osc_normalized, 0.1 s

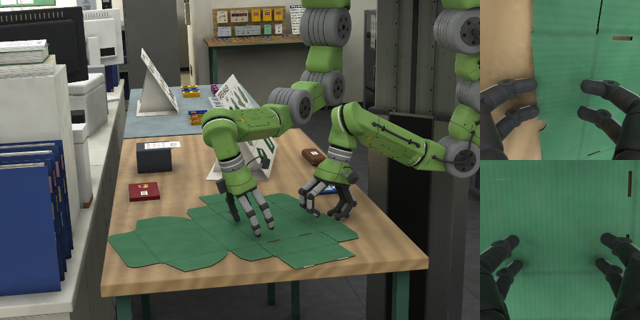R 501 -134 23, -27 14 -95, 44 90 0, 100, tips 18 -58 147, 18 58 147, -18 56 147, -18 -60 147. L 355 -28 9, 28 -14 -95, 85 -42 31, 47, tips 18 30 130, 18 -33 132, -18 -33 132, -18 30 131. Base. Camera 1746 871 605, -74 -62 -26, -63 77 -4

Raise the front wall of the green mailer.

[0.000, 0.000, 0.000, 0.000, 0.000, 0.000, -0.59, 0.000, 0.000, 0.000, 0.000, 0.000, 0.000, 0.000, 0.000, 0.000, 0.000, 0.007, -0.002, 0.000, 0.002, 0.017, -0.029, -0.055, -0.001, 0.50, 0.000, 0.000, 0.000, 0.000, 0.006, -0.002, 0.000, 0.000, 0.000, 0.000, 0.000, 0.000, 0.000, 0.000, 0.000]
